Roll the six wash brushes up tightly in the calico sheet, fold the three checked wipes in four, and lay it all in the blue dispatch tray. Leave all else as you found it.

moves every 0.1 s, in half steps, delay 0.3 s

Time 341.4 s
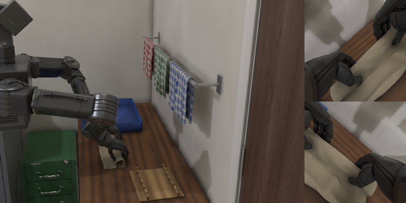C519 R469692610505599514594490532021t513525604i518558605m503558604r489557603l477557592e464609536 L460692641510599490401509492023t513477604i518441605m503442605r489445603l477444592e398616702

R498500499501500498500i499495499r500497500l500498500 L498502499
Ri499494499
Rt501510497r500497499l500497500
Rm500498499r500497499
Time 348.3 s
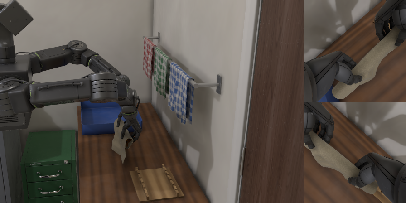C519 R478669611450587501583547529018t513522605i518553605m503552605r489549603l477550592e463590536 L470669644456587478412454494017t512476605i517446605m504447605r489448602l477452592e411594693

hold
hold
hold
R498500499t500506499i500498500 L498500499499500502500t501494499i500503500
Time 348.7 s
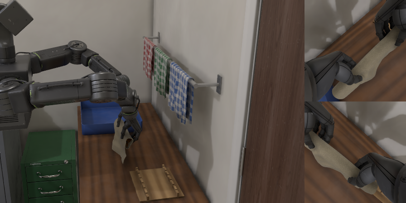C519 R478669611451587501583547529018t513522605i518553605m503552605r489549603l477550592e463590536 L470669644456587478412454494017t512476605i517446605m504447605r489448602l477452592e411594693

Rt500510498i500496499m500498500 Lt501492498i500504499m500503499
R496502498501500503500t501515496i500494498m500497499 L496502498t501490497i500505499m500504499r500501500
R495504497t501515496i500493498l500498499 L495504497501500503500t501485496i500508498m500505499r500502499
R493508497500500504500t501515496 L493506497500500504500t501489497i500506498m500504499
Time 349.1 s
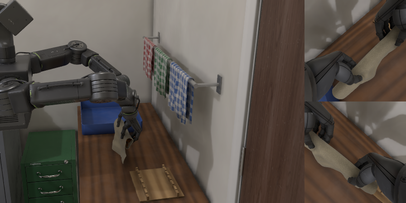C519 R478669611451587501583547529018t513522605i518553605m503552605r489549603l477550592e463590536 L470669644455587478412453494017t512476605i517446606m504447605r489448602l477452592e411594693

R488512497499500506500 L488510497499500506500t501488497
R484514497500500509500 L484514497498500508500t501487496i500507498m500505498l500501500
R478518496499500511500 L478516494497500510500t501486496i499508498
R474518494498500513500 L476518495498500513500t502485496
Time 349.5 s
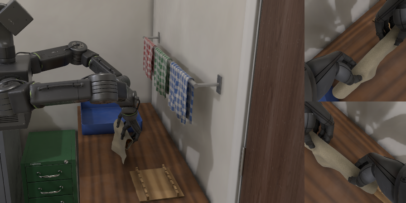C519 R477670611449586501582548530015t513524605i518552605m503551605r489549602l477550592e463590535 L470670643454586478413451494016t512476605i518447606m504447606r489449602l477452592e411594693

R472520493496500513500 L472520493498500514500e508506493
R472522493497502516500m500498499r500498500 L472522493498500514500m500506498e508508493
R472522493497500516500 L470522492497500516500
R472522493496500518500 L470520492497500516500
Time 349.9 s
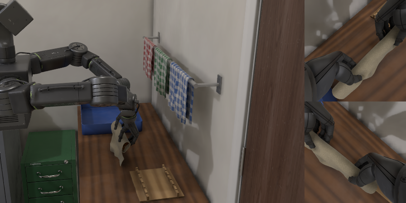C519 R474673611444583501579553529014t513525605i518552605m503551605r489549602l477550592e463593535 L467673643449583477416446495016t512475605i517447606m503446606r489449602l477452592e412596693

R472522493496500518500 L472520493496500518500
R472522493496500518500 L472522493498500519500
R474522494496500518500 L474524494498500519500
R474522494497500521500 L477524493498500519500
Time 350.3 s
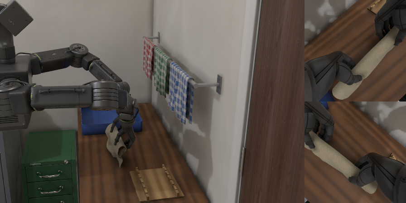C519 R469677610436577499574561528014t513525605i518552605m503551604r489549603l477550592e464596535 L462677642441577475421439496016t512475605i517447606m503447606r489449602l477452592e412598692

R476524495497500521500 L478524494496500518500
R478526494497500521500 L480524495496500518500
R480526495496500518500e498526513 L480524495496500518500
R482524496496500518500 L480524495496500518500
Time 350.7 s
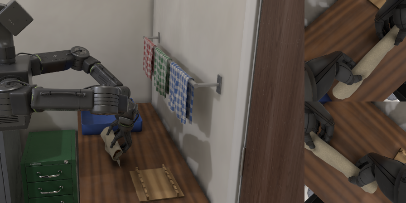C519 R465680609429570498567569527014t513525605i518552605m503551604r489549603l477550592e464601536 L458680641433570474428430497016t512475605i517447606m503447606r489449602l477452592e413601691

R482522496497500516500 L482524496497500516500
R486520498498500514500 L484522497498500513500
R488520497497502510500 L488520497499498511500
R488518497498500508500 L488518497500500509500
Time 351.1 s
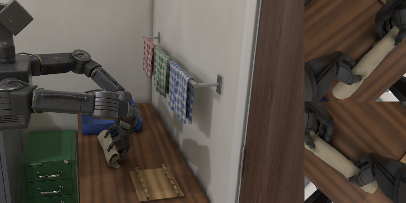C519 R462684608422562496559577525014t513525605i518552605m503551604r489549603l477550592e464605537 L454684640426562472436423500015t512475605i517447606m503447606r489449602l477452592e415605690

R490518497498500508500 L490516497499500506500
R492514498 L490514497499500506500t502485495i500508497
R495510497497500505500 L495510497
R495506497 L496506498
